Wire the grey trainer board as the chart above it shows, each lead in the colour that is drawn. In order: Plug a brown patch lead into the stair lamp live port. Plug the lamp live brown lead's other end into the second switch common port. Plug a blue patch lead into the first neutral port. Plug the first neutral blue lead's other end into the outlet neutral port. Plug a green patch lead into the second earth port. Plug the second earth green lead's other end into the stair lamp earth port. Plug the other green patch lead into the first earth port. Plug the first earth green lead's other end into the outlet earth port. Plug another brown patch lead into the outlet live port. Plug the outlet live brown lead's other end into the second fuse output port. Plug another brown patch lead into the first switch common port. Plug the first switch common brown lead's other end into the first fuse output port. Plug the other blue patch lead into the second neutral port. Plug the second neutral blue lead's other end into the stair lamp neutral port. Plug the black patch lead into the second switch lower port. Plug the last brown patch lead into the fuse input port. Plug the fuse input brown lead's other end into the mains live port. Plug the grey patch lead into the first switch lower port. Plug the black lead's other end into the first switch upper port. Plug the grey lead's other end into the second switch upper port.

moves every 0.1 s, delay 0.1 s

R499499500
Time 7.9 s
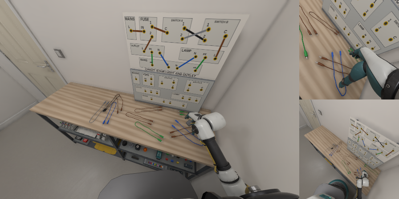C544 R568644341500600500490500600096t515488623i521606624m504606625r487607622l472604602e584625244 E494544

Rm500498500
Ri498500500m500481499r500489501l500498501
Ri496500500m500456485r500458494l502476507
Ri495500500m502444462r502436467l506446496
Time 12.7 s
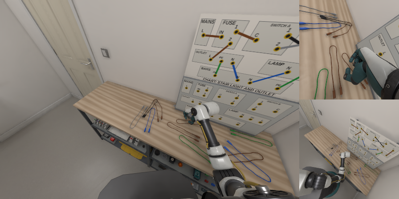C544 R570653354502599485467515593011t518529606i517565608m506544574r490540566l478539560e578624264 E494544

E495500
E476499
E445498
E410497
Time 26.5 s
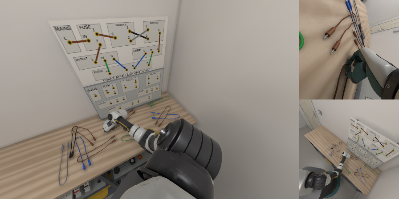C542 R417685364470588536423500436000t517539606i519552607m506543574r490540566l479539560e503624309 E440543

R500499498t500504500
R493494493t500502499i500498499
R485490488t501506496i501494496m500500498r500501498l500501498
R476486483t501510494i501491494m500500497r500500497l501500497
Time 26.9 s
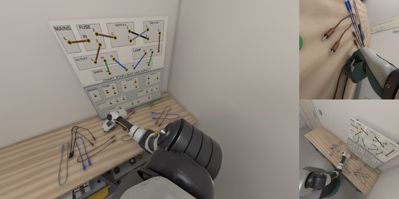C542 R416684363470588536423500436000t518539607i519552609m506544574r490540566l479539560e502624308 E440543

R472487480t501508495i501493495m500500497
R467491477t500506497i500495497m500500497r500500497l501501497
R465496475m500500497r500500497l501500497
R463499474m500500497r500500497
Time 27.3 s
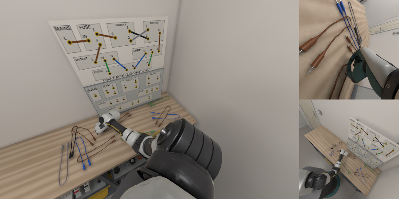C542 R405681356471588536423500436000t517539607i519552608m506544570r490540563l479540556e495624303 E440543

R462499473m500500497r500500497l500500498
R461498473m500500497r500500497l500501498
R461498473m500500497
R463498474r500501498l500501499
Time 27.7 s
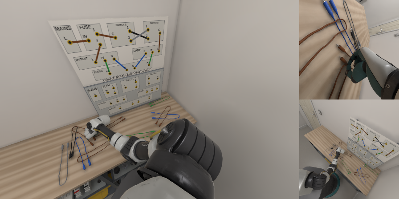C542 R391681346471589536423500436000t518539607i520552608m506544566r491540559l479540553e483621297 E440543

R464498474m500501498l500501499
R467499476
R470501478r499501499
R474507482
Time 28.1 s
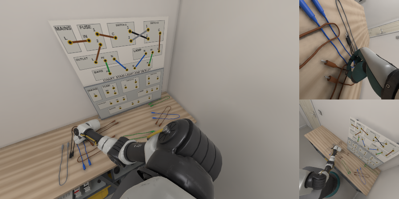C542 R378681337471589536423500436000t518539607i520552608m506545564r491541558l479541552e471615294 E440543

R479511485
R489509491t500501498i499500498m500499503r500500502l500500501
Rt500494499i499508499m500500506r500499506l500499503
R501500498t500489499i498513499m500501507l501498507
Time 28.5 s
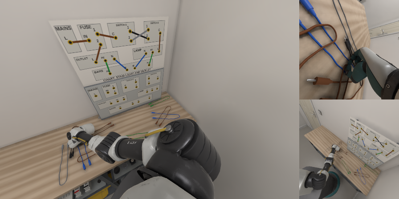C542 R371685333471588536423500436000t517539607i519552608m506544565r490541558l479541552e462606295 E440543

R501499498t500489501i498514501m500500506
Rt500493500i499511500m500499504r500500502l500499504
Ri499507500m500499503r500500502l500500502
Rt500499500r500500502
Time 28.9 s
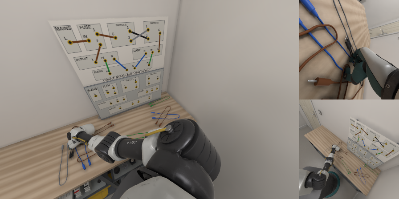C542 R371685333471588536423500436011t517529606i517567607m506544573r490540564l479539559e461605295 E440543

Rr500500502
Rt500503499i500496499m500500499r501500500l500500499
R501496499t500504499i501495499m500500497r500500497l500500497
R501492499i501495499l501500497
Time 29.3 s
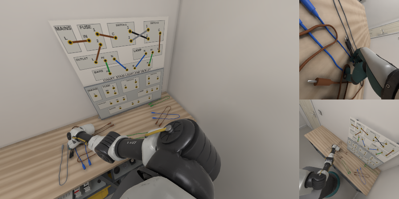C542 R371685333471588536423500436011t517530606i517567607m506544573r490540565l479539559e462605295 E440543

R500489498m500500497
R500491498t500502500i500498500m500500497r500500497l501501498
Rt500496501i499501502m500500504r500500502l500500502
R501497499r500500502
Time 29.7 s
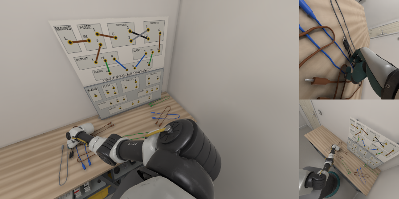C542 R371683333470588536423500436006t517533605i518563606m506544569r490540562l479540556e463608293 E440543

Rl500500504
Ri500501500r500500502l500500502
Rr500500502
R501493499
R501484499500501500500
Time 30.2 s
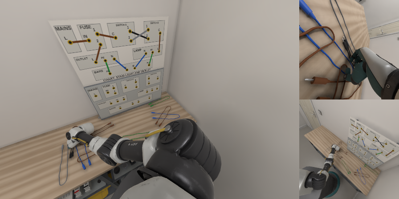C542 R371683333471588536423500436011t517528606i517565608m506544574r490540565l479539560e463608293 E440543

R508476503498505500500
R520472510494511499500
R537475519490517498500
R548480525487522497500
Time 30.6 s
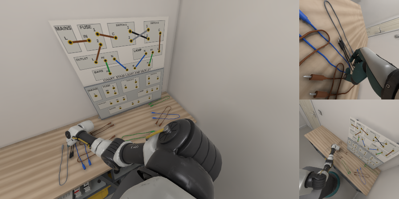C542 R374676334473590535419499441011t517528606i518566608m506544575r490540566l479539560e469614290 E440543

R555484528486525497500
R558484527486526497500
R559482523488526497500
R560481518489527497500
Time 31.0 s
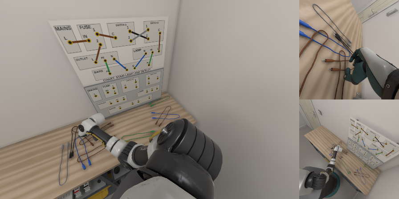C542 R393669344485596525405494469011t517528606i518566608m506544575r490540566l479539560e484623292 E440543

R559481514491527497500
R558482511493527496500
R552483507495524496500
R544485505496521497500
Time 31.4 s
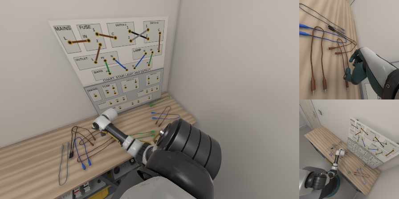C542 R416663350496599516400495504011t517528606i518566608m506544575r490540566l479539560e501630293 E440543

R530490503497515498500
R514494501
R503498499
hold
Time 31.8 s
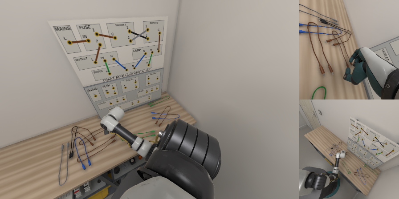C542 R429659352502599512403499525011t517528606i518566608m506544575r490540566l479539560e511631293 E440543

hold
hold
hold
B499497499
B495491495
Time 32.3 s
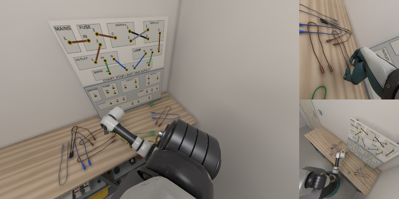C542 R429659351502599512403499525011t517528606i518566608m506544575r490540566l479539560e511631293 E440543

B490482490
B486474486
B483468483
B481466481
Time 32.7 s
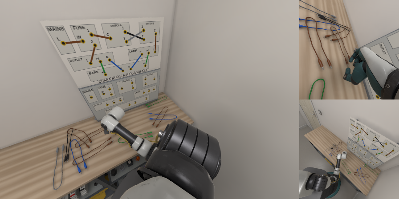C542 R430659352502599512403499525011t517528606i518566608m506544575r490540566l479539560e513631295 E440543

B481467481
B484471484
B488478488
B492485492
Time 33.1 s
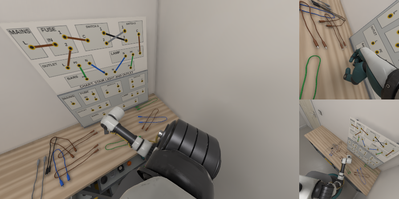C542 R428659351502599512403499525011t517528606i518566608m506544575r490540566l479539560e509631292 E440543

hold
hold
hold
hold
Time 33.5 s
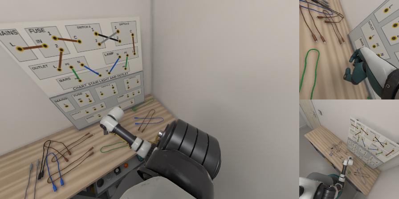C542 R428659351502599512403499525011t517528606i518566608m506544575r490540566l479539560e509632292 E440543

hold
hold
hold
hold
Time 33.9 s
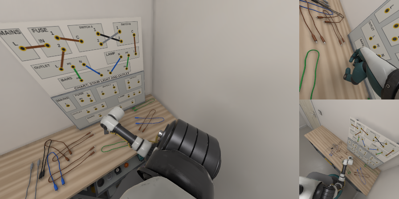C542 R429659352502599512403499525011t517528606i518566608m506544575r490540566l479539560e511631293 E440543

hold
hold
E510500
E532500
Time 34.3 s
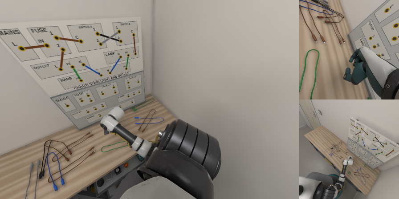C542 R429659351502599512403499525011t517528606i518566608m506544575r490540566l479539560e511631293 E440543

E556501
E566501
E554501
hold
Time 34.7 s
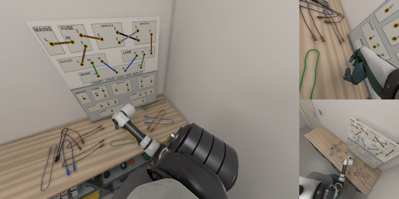C542 R451659362504599511409499541011t517528606i518566608m506544575r490540566l479539560e521631291 E450543

hold
hold
hold
hold
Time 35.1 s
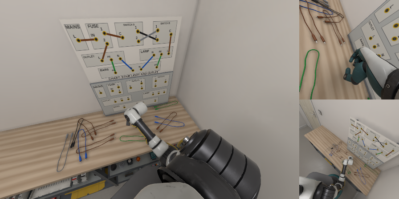C542 R466659367505599511414499551011t517528606i518566608m506544575r490540566l479539560e528631288 E457543

hold
R506501501499505502500
R514504502499511504500
R525507504498518508500
R531509505497523511500
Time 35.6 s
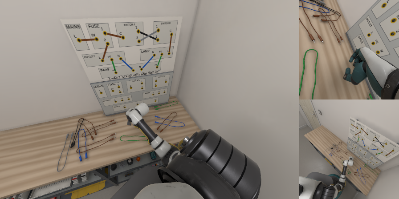C542 R469661368503600509419497558011t517528606i518566608m506544575r490540566l479539560e531631288 E457543

R537510506496526513500
R539511506495527513500
R540511506495528514500
R540511507495528514500
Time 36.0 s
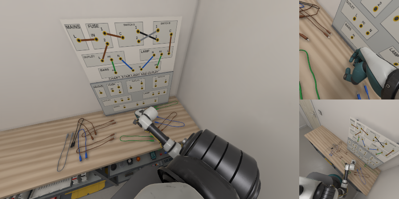C542 R482665370489599505444490582011t517528606i518566608m506544575r490540566l479539560e547630286 E457543

R540511506495527514500
R540510506495525514500
R539510506495525514500
R539510506496524514500
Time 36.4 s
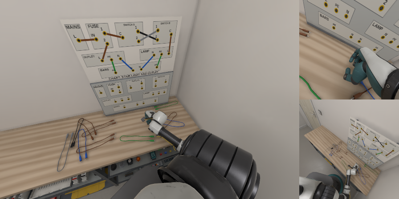C542 R497669373472596505477488597011t517528606i518566608m506544575r490540566l479539560e564625284 E457543

R537510506495524514500
R536510506494523515500
R532509506494521514500
R529511505495519512500
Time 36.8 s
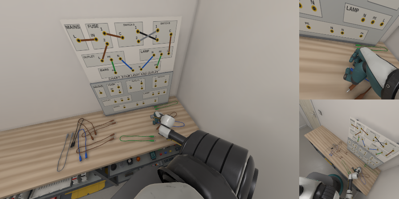C542 R510673376457590509508494599011t517528606i518566608m506544575r490540566l479539560e577618284 E457543

R520516504497514509500
R511520502499509506500
R504515501
R500507500500502501500
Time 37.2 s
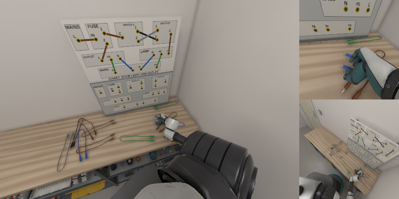C542 R517679377449585514525500597011t517528606i518566608m506544575r490540566l479539560e579616282 E457543

R499500500
hold
R499499500500500500500
R499501500500501500500
R498507500500503501500
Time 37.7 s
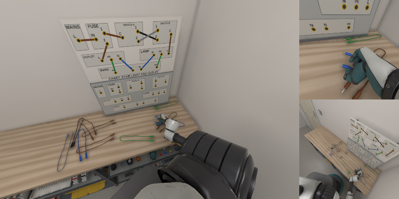C542 R518680377448585514526500597011t517528606i518566608m506544575r490540566l479539560e578617282 E457543

R498511500
R498511500500502500500
R498508500
R498504500
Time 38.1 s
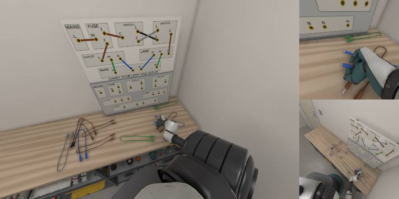C542 R517684377448584516529500596011t517528606i518566608m506544575r490540566l479539560e575620281 E457543

R499502500
hold
hold
hold
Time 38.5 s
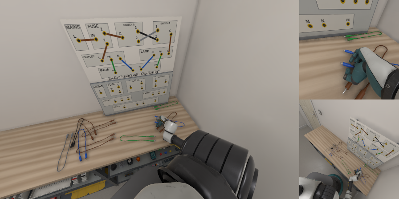C542 R517685377448584516529500596011t517528606i518566608m506544575r490540566l479539560e574621280 E457543

Rt500505500i500495500
hold
Ri501495500
Ri501495500
Rt500501500i501495500
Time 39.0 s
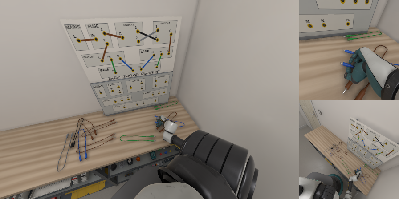C542 R517685377448584516529500596005t517533606i518561608m506544575r490540566l479539560e574621280 E457543

Rt500501500i500495500
Rt500503500i500495500
Rt500502499i500496498m500500499
Rt501511495i502489494m500500497r500500498l500500498
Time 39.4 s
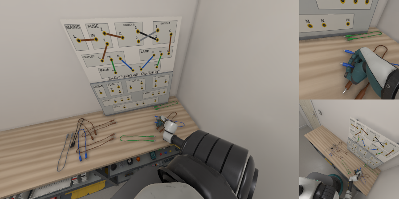C542 R517685377448584516529500596001t517534607i518557609m506544575r490540566l479539560e574621280 E457543

Rt503518489i504483488r500500497
Rt503519488i504482487m500500497l501500497
Rm500500497r500500497
Rt502516491i503485490m500500497r500500497l501501497
